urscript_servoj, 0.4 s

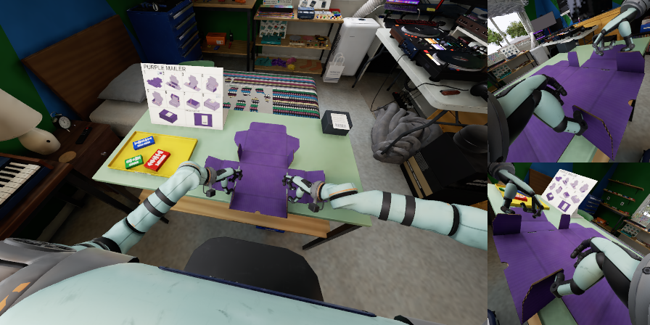R joints 47 60 -81 114 29 -23 81, 381 -95 66, -13 44 -89, 87 49 11, 26, tips 19 14 90, 13 68 91, 5 37 62. L joints 6 30 -24 114 66 -64 27, 376 99 66, -11 -44 -89, -88 46 -12, 26, tips 19 -13 90, 13 -68 91, 5 -36 63. Torso joints 322. Base. Head 10 52. Camera 94 13 641, 56 11 -82, 17 -98 -1
servoj([0.8253, 1.0467, -1.4207, 1.9877, 0.5113, -0.4020, 1.4095]) # right
rq_move(173) # right
set_thumb([0.019, 0.014, 0.090]) # right
set_index([0.013, 0.068, 0.091]) # right
set_middle([0.005, 0.037, 0.062]) # right
servoj([0.0967, 0.5196, -0.4176, 1.9866, 1.1496, -1.1179, 0.4632]) # left
rq_move(172) # left
set_thumb([0.019, -0.013, 0.090]) # left
set_index([0.013, -0.068, 0.091]) # left
set_middle([0.005, -0.036, 0.063]) # left
set_torso([0.322])
set_base([0.000, 0.000, 0.0000])
set_head([0.1759, 0.9062])

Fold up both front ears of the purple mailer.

servoj([0.5494, 0.8450, -1.1841, 1.8864, 0.3676, -0.4658, 1.5698]) # right
rq_move(162) # right
set_thumb([0.015, 0.010, 0.090]) # right
set_index([0.013, 0.067, 0.091]) # right
set_middle([0.005, 0.037, 0.063]) # right
servoj([0.0104, 0.3173, -0.4103, 1.8888, 0.9693, -0.9753, 0.5298]) # left
rq_move(164) # left
set_thumb([0.016, -0.010, 0.091]) # left
set_index([0.013, -0.067, 0.091]) # left
set_base([0.000, 0.000, -0.0001])
